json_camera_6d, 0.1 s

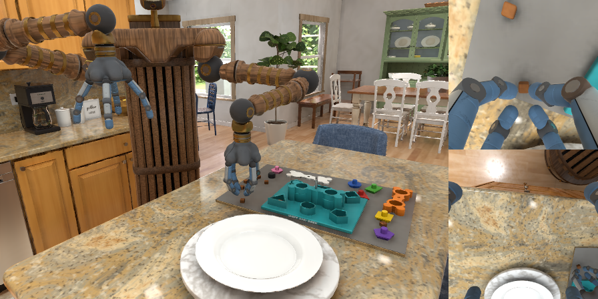R -348 -106 984, 2 95 31, 98 -8 18, 195, tips 0 -110 179, 109 0 179, 0 109 179, -109 0 179. L 64 141 1112, 2 95 31, 83 -19 52, 27, tips 0 23 179, 24 0 179, 0 -24 179, -24 0 179. Base. Camera 543, -3 -95 -31
{"right": {"position": [-0.348, -0.106, 0.984], "rotation": [-0.200, -0.297, 0.934, 0.980, -0.085, 0.183], "gripper": 0.195, "thumb": [0.000, -0.110, 0.179], "index": [0.109, 0.000, 0.179], "middle": [0.000, 0.109, 0.179], "ring": [-0.109, 0.000, 0.179]}, "left": {"position": [0.064, 0.141, 1.112], "rotation": [-0.551, -0.247, 0.797, 0.834, -0.186, 0.519], "gripper": 0.027, "thumb": [0.000, 0.023, 0.179], "index": [0.024, 0.000, 0.179], "middle": [0.000, -0.024, 0.179], "ring": [-0.024, 0.000, 0.179]}, "base": [0.000, 0.000, 0.000]}

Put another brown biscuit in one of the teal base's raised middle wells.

{"right": {"position": [-0.348, -0.106, 0.984], "rotation": [-0.200, -0.298, 0.933, 0.980, -0.084, 0.183], "gripper": 0.195, "thumb": [0.000, -0.110, 0.179], "index": [0.109, 0.000, 0.179], "middle": [0.000, 0.109, 0.179], "ring": [-0.109, 0.000, 0.179]}, "left": {"position": [0.065, 0.168, 1.121], "rotation": [-0.551, -0.245, 0.798, 0.834, -0.185, 0.519], "gripper": 0.027, "thumb": [0.000, 0.023, 0.179], "index": [0.024, 0.000, 0.179], "middle": [0.000, -0.023, 0.178], "ring": [-0.024, 0.000, 0.179]}, "base": [0.000, 0.000, 0.000]}
